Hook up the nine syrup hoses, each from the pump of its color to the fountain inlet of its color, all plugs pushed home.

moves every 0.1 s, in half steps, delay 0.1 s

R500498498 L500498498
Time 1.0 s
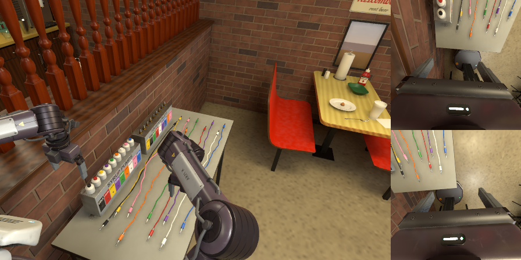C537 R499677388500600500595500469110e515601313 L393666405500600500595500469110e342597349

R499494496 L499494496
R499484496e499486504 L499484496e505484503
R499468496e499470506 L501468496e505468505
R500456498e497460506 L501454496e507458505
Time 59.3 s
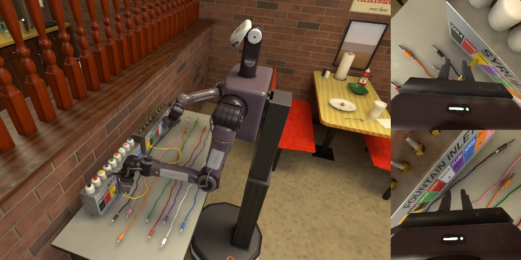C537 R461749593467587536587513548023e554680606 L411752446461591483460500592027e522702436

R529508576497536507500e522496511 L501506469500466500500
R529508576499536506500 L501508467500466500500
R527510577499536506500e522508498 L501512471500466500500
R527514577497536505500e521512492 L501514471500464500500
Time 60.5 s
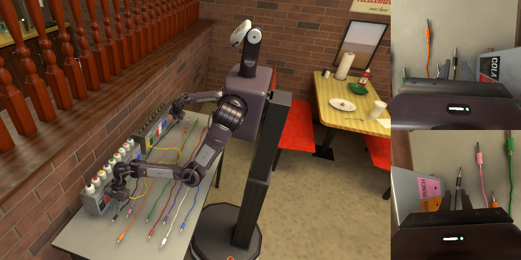C537 R473762635492588547591525468023e562685603 L410762432484591461407500537027e505697437

R502498498 L504498499
hold
R504496499
R509486503500504502500
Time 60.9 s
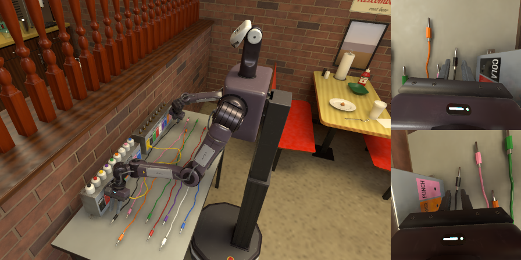C537 R473762635493588547591525467023e561686602 L411762432485591461407500536027e504697438

R516480510500510502500e511510490
R524488520500516500500e508512489
R525500528500520500500
R516508526502522500500
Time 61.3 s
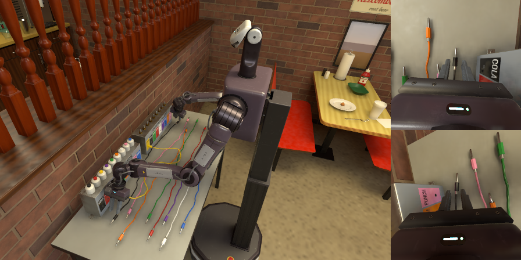C537 R477760638497588548587526459023e564687601 L411762432485591461407500536027e504697438

R507512515502520500500
R503508506500512500500
hold
hold
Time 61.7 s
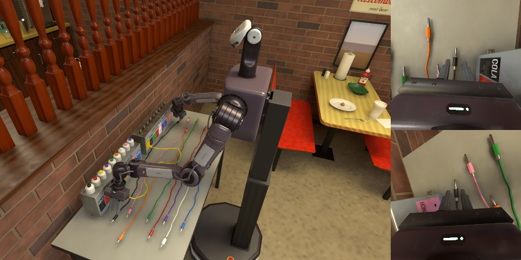C537 R478762642502588548582526449023e561688600 L410762433485591461407500536027e504697438

hold
R502498500
hold
R500498498
R500498498
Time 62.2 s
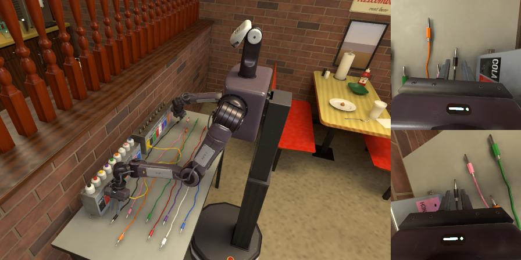C537 R478762641502588548582526449023e561688600 L411762432485591461407500536027e504697438

R500498498
hold
hold
hold
R496520501500502500500
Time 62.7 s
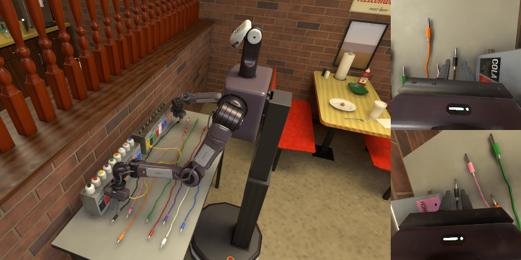C537 R478762641502588548582526449023e561688600 L411762432485591461407500536027e504697438

R490542502
R490542502
R492530503
R496522501
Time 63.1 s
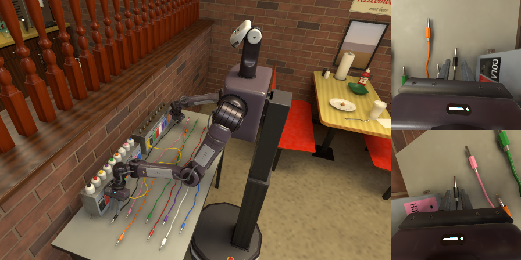C537 R476770642503588548582526448023e556687599 L410762432485591461407500536027e504697438

R500514500500502500500
R510508496495502493500
R517506493489500486500
R525506492489500480500
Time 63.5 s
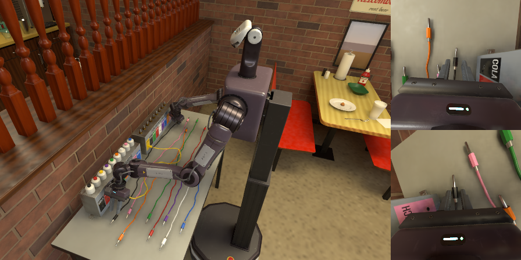C537 R476773642506589546582521447023e553687598 L411762432485591461407500536027e504697438

R529506491489500480500
R531506491487500480500
R529502491489500480504
R519488495492500487500
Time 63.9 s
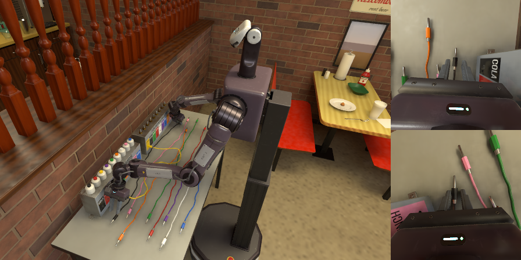C537 R480773640519591538584505446023e548687595 L410763432485591461407500536027e504697438

R504470499e490492504
R498450502
R496440501
R500458498
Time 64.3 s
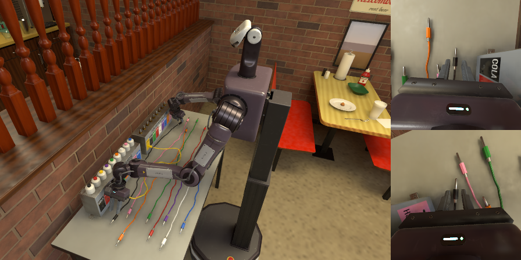C537 R481766640523591535584500446027e547686596 L411762433485591461407500536027e504697438

hold
hold
hold
R501520496505508507500 L502520502500498500500
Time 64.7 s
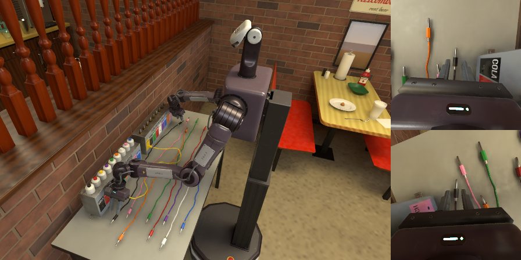C537 R481763640523591535584500446027e548687595 L411762432485591461407500536027e504697438

R501538492511514514500 L502542502500496500500
R499542494513518516500 L502544502500496500500
R496532499513518516500 L502532500500496500500
R498522500508510511500 L502524500
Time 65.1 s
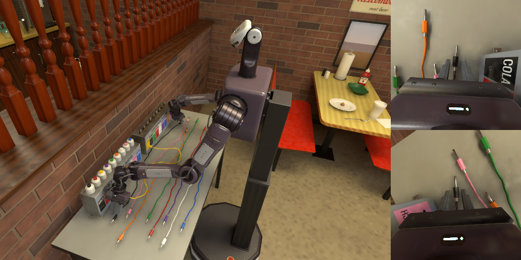C537 R480770639518590540577512437027e550688595 L411771433486591460406500533027e503697442

R502514500 L502514500
R508508497495500493500 L502506500
R515504493488500486500
R519504493485500484500 L502500500
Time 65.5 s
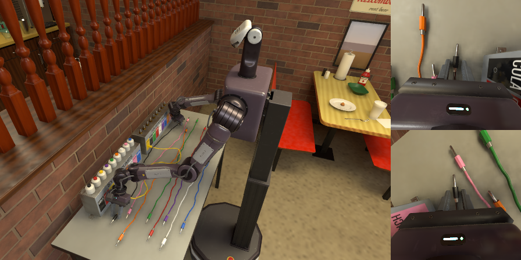C537 R480773639520590539575511435027e549688595 L411773433486591460406500533027e501696443

R519504495488500486500
R515502495492500491500
hold
hold
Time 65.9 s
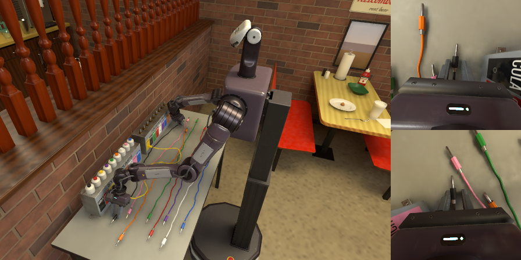C537 R482774638527591532576501435027e544686593 L410774433486591460406500533027e501696443

R506500499500500498473 L504498499500500500473
hold
hold
hold
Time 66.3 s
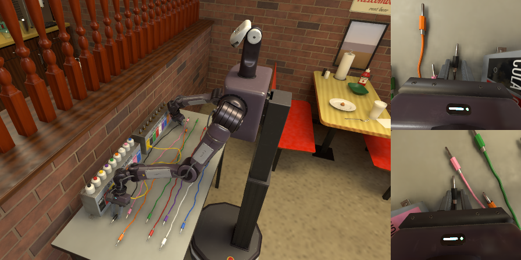C537 R483774638528591532576500434015e544686593 L411774433486591460406500533027e502696443

hold
hold
R504498497500498500500
R504486497500494500500 L502494500500504500500
